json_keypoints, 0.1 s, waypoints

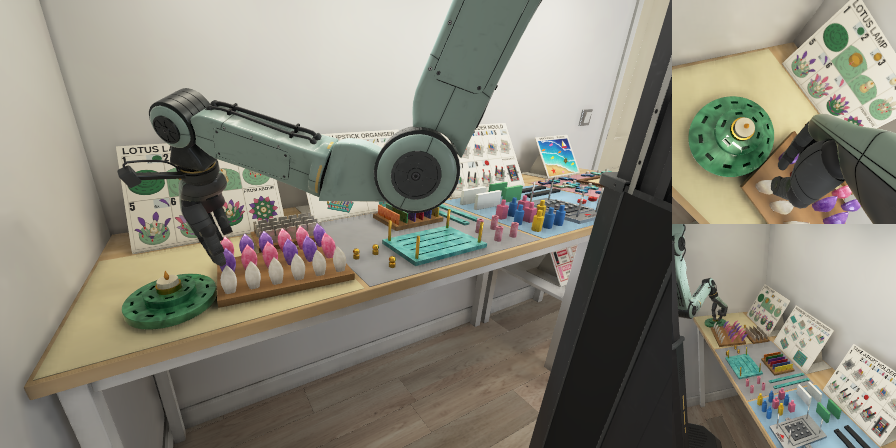R 571 -45 88, -31 6 -95, 69 -67 -27, 4, tips 20 39 148, 21 73 150, 8 53 90, -13 48 79. Base. Camera 208 425 357, 24 -90 -36, -97 -25 -2
{"arm": {"points": [608.2, -52.0, 202.3, 562.4, -36.5, 91.8, 579.2, -52.8, 85.2], "thumb": [19.7, 39.3, 148.2], "index": [21.3, 72.5, 150.1], "middle": [7.5, 52.8, 89.9], "ring": [-13.0, 48.2, 79.4]}, "base": [0.0, 0.0, 0.000]}

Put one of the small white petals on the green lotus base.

{"arm": {"points": [606.9, -54.4, 203.9, 560.8, -36.6, 93.8, 576.9, -53.7, 87.0], "thumb": [19.7, 39.6, 148.3], "index": [21.2, 72.9, 150.2], "middle": [7.5, 52.7, 90.1], "ring": [-13.0, 48.2, 79.5]}, "base": [0.9, 0.0, 0.000]}
